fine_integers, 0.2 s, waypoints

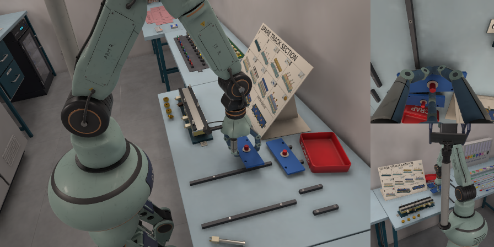R 385 -56 48, 0 -8 -100, 50 86 -7, 36, tips 0 -6 145, 5 3 146, -57 33 147. Base. Camera 179 -620 677, 7 77 -63, 97 -20 -13
38452,-5564,4822,8158,30140,-1232,3613,0,-591,14515,517,340,14579,-5727,3300,14716,0,0,0

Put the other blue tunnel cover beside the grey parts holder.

39971,-9376,5813,8031,30182,-1091,2113,0,800,13697,-1422,-805,13146,-3382,1966,14762,-20,-1,1
